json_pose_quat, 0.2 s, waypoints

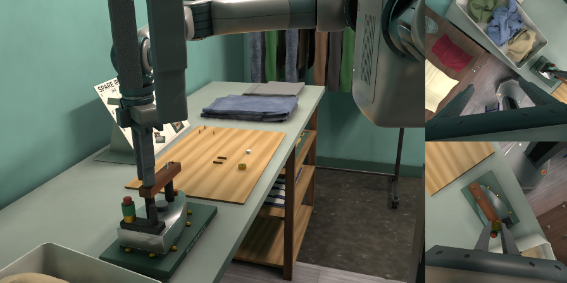R 578 69 180, 0 0 -100, -58 81 0, 25. L 444 480 470, 0 0 -100, 50 -86 0, 128. Base. Camera 338 871 565, 11 -93 -35, -99 -10 -4
{"right": {"position": [0.578, 0.069, 0.180], "rotation": [0.000, -0.306, 0.952, 0.001], "gripper": 0.025}, "left": {"position": [0.444, 0.480, 0.470], "rotation": [0.001, 0.966, 0.260, -0.001], "gripper": 0.128}, "base": [0.000, 0.000, 0.000]}

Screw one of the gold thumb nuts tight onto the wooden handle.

{"right": {"position": [0.577, 0.069, 0.180], "rotation": [0.000, 0.008, 1.000, 0.000], "gripper": 0.019}}
